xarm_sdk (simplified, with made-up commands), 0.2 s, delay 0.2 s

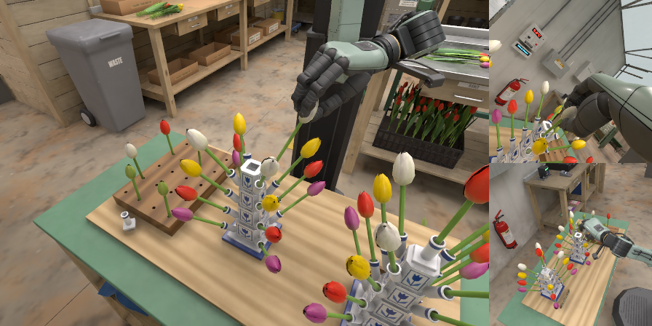R 570 38 1172, 42 -49 -76, 62 -46 64, 20, tips 19 36 148, 31 77 149, 8 75 149, -13 50 71. Camera 1029 113 1431, -68 -32 -66, -41 91 -2
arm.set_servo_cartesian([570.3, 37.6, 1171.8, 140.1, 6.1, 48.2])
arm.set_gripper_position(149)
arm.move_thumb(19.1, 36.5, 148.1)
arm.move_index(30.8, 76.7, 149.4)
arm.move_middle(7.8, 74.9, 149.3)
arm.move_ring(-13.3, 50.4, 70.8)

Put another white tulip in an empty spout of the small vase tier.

arm.set_servo_cartesian([574.1, 32.4, 1151.9, 139.1, 6.4, 48.1])
arm.set_gripper_position(41)
arm.move_thumb(19.5, 40.1, 147.1)
arm.move_index(30.6, 76.1, 148.9)
arm.move_middle(7.8, 72.2, 148.4)
arm.move_ring(-13.3, 50.4, 70.7)
